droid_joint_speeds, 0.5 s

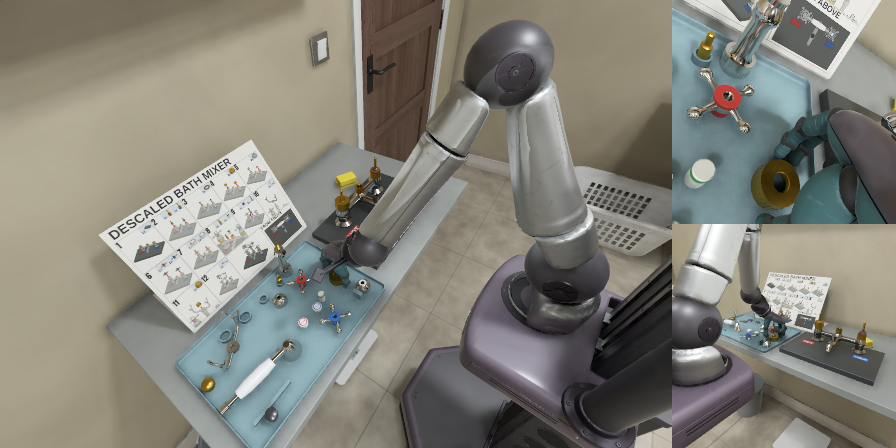R joints -7 30 24 123 -95 35 126, 469 144 843, 0 0 -100, 96 -27 0, 52, tips 14 13 125, 24 80 125, 6 80 125, -10 40 66, -22 39 59. Torso joints 632. Base. Camera 121 470 1504, 50 -50 -71, -76 -65 -9

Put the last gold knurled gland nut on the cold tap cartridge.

[0.00, 0.00, 0.00, 0.00, 0.00, 0.00, 0.00, 0.77, 0.000, 0.015, 0.000, 0.000, -0.016, 0.000, 0.000, -0.016, 0.000, 0.000, 0.000, 0.000, 0.000, 0.000, 0.000, 0.000, 0.000, 0.000, 0.000]
